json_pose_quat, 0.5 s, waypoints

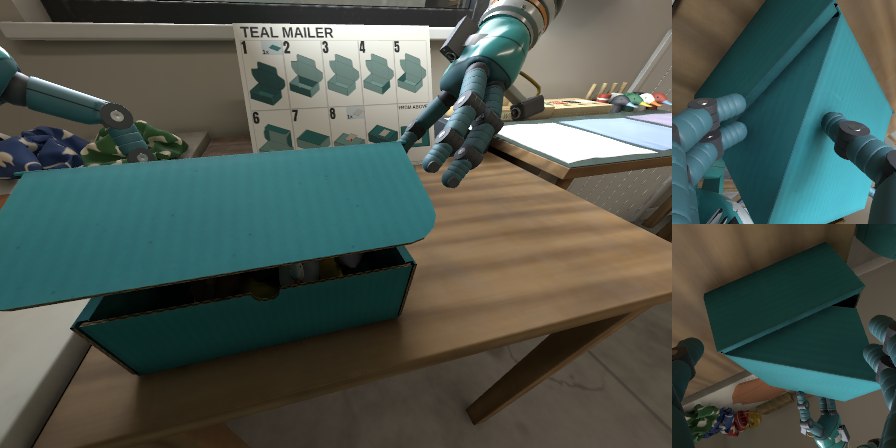R 418 -156 130, -23 62 -75, -93 9 36, 121, tips 0 -69 146, 12 69 147, -12 68 147. L 394 131 125, 2 -52 -86, 66 -64 40, 55, tips 0 37 145, 12 -35 146, -12 -36 146. Base. Head -12 38. Camera 189 -18 237, 77 -16 -61, -21 -98 0
{"right": {"position": [0.418, -0.156, 0.130], "rotation": [0.113, -0.586, 0.729, 0.336], "gripper": 0.121, "thumb": [0.000, -0.069, 0.146], "index": [0.012, 0.069, 0.147], "middle": [-0.012, 0.068, 0.147]}, "left": {"position": [0.394, 0.131, 0.125], "rotation": [0.255, 0.901, 0.340, -0.086], "gripper": 0.055, "thumb": [0.000, 0.037, 0.145], "index": [0.012, -0.035, 0.146], "middle": [-0.012, -0.036, 0.146]}, "base": [0.000, 0.000, 0.000], "head": [-0.210, 0.662]}

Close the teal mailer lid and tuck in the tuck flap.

{"right": {"position": [0.435, -0.142, 0.139], "rotation": [0.028, -0.560, 0.721, 0.407], "thumb": [0.000, -0.070, 0.146], "index": [0.012, 0.068, 0.146], "middle": [-0.012, 0.069, 0.147]}, "left": {"position": [0.394, 0.131, 0.123], "rotation": [0.251, 0.902, 0.341, -0.088], "gripper": 0.053, "thumb": [0.000, 0.035, 0.145], "index": [0.012, -0.036, 0.146], "middle": [-0.012, -0.035, 0.147]}, "head": [-0.211, 0.661]}
